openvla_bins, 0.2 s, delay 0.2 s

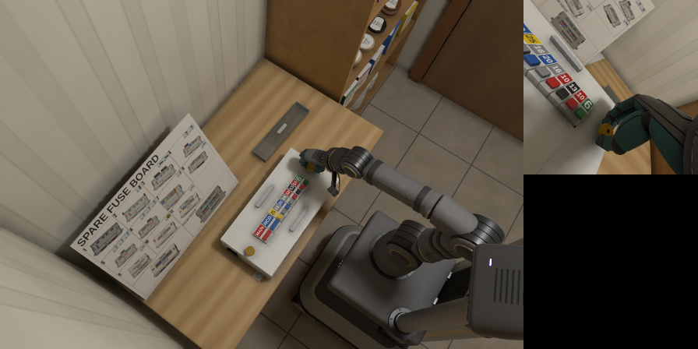R 141 -22 1315, 1 30 95, -81 -56 18, 17, tips 13 23 104, 20 52 105, 5 54 105. Base. Camera 1290, 3 -37 -93

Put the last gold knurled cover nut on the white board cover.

128 128 128 128 128 128 92 128 125 128 128 133 128 128 132 128 128 128 128
